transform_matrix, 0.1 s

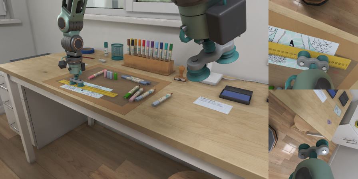R 542 -26 1013, 45 22 -86, 87 9 48, 40. L 275 554 751, 0 -1 -100, -77 64 -1, 40. Camera 383 -264 1088, 17 90 -41, 98 -18 3
right matrix: -0.186 0.872 0.453 0.542 0.971 0.094 0.218 -0.026 0.148 0.480 -0.865 1.013; gripper: 0.040
left matrix: -0.637 -0.771 0.002 0.275 -0.771 0.637 -0.007 0.554 0.004 -0.006 -1.000 0.751; gripper: 0.040

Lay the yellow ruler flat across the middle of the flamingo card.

right matrix: -0.186 0.872 0.453 0.542 0.971 0.093 0.218 -0.027 0.148 0.481 -0.864 1.013
left matrix: -0.637 -0.771 0.003 0.276 -0.771 0.637 -0.007 0.555 0.003 -0.007 -1.000 0.755
